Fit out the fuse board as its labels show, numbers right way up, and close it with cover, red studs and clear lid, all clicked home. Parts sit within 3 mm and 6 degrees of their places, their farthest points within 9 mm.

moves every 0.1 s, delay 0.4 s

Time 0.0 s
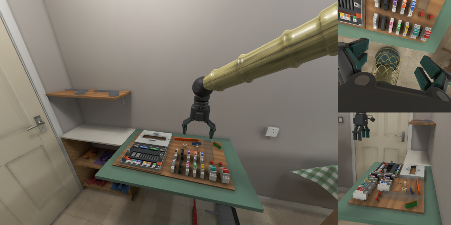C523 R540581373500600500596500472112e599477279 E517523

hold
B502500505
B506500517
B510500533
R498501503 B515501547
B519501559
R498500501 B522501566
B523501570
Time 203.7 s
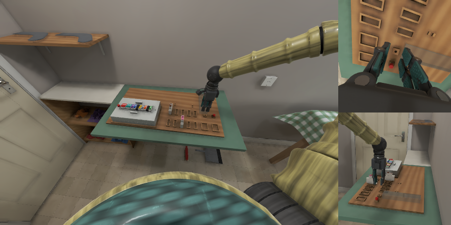C546 R568632390500600500513500599032e639507323 E488546

R510516500e502506503
R500511501e497502507
Re497499504
hold
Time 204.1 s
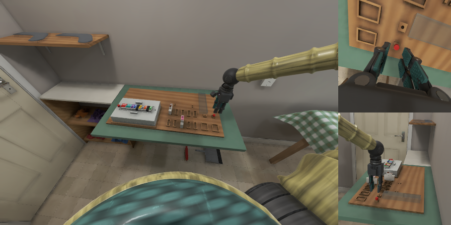C546 R588635389499600500513500599032e654515311 E488546

hold
hold
R499500500
hold
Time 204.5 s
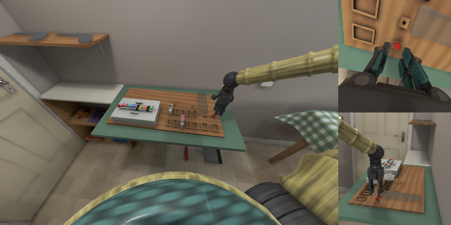C546 R589639389500600500513500599032e655516312 E488546

hold
hold
hold
hold
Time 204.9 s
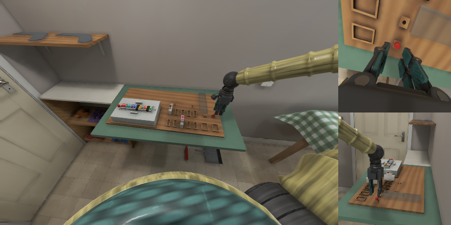C546 R589639389500600500513500599032e655516312 E488546

R499503500
R499508501
R500514502
R501518502500499500500e499508509
R501517501e499509508
R500513500e499506507
R499507500e499503504
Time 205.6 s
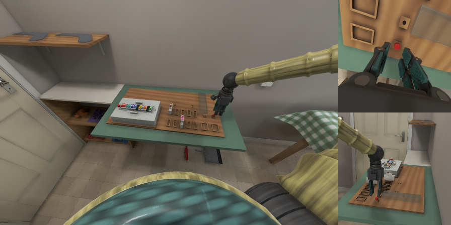C546 R589641389500600500513500599032e654516313 E488546

R499503500e499501502
Re500501500
hold
R500499500500500500468
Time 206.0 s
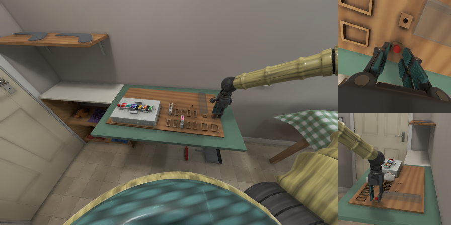C546 R589648390500600500512500599032e653519317 E488546

R499499500
hold
hold
hold
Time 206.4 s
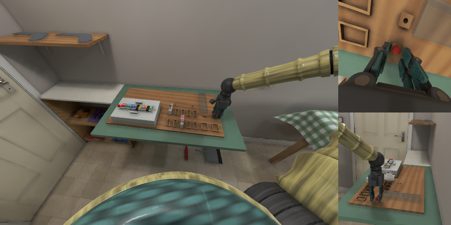C546 R589649390500600500512500599032e653519317 E488546

hold
R500493500
R497487500
R484484500e493491502
R469483500e484487510
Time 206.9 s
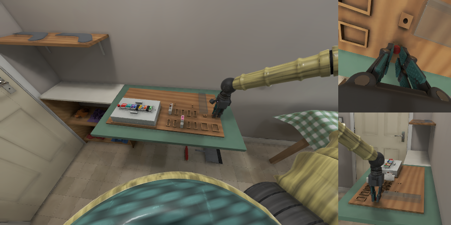C546 R589648390500600500512500599016e653519317 E488546

R456486501e473483520
R447489501e466483526
R444491501e463485527
R444491501e462486526
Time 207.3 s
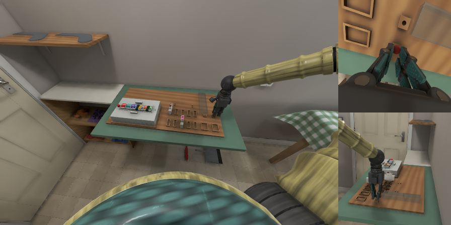C546 R586644390500600500512500599016e652517317 E488546

R444491501e461487525
R444491502e460488523
R444491502500501501500e459490522
R444490502e459491520
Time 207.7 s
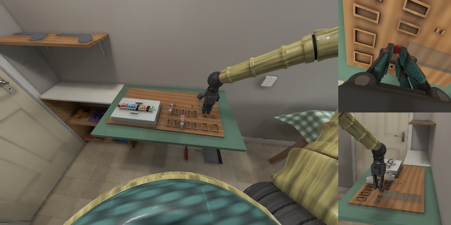C546 R566639390501600500512500599016e638510327 E488546

R444490501e458492519
R444491501e457493517
R444491502e457494516
R445491502e458496515
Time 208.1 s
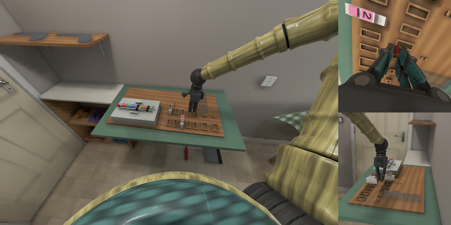C546 R542636391501600500513500599016e620504337 E488546

R445490502e457497513
R445491501e457498512
R446491502e459500511
R451494502e462501510
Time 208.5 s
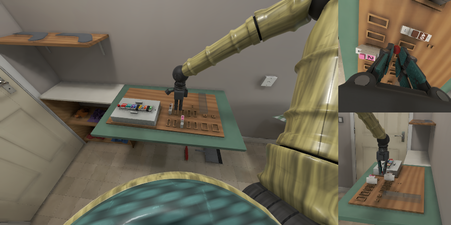C546 R518632391500600500513500599016e600500344 E488546

R467503501e472504508
R483512500e483507508
R495512500e493506505
R499507500e497503503
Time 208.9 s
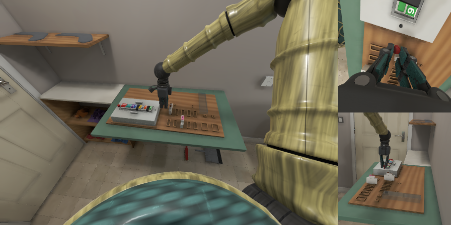C546 R494628391500600500513500599016e581499350 E488546

R500503499e499502501
R500502499e499501501
Re500501500
hold
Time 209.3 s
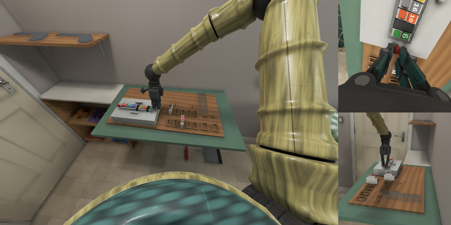C546 R484631391500600500513500599016e572501352 E488546

hold
hold
hold
R500501502501500501500
